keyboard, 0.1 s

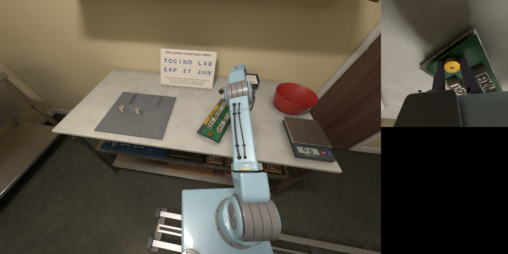R 278 607 740, 0 100 0, 53 0 -85, 26. Base. Camera 1450, 0 78 63, 100 0 0

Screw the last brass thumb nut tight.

> d3 w1 e12 x5
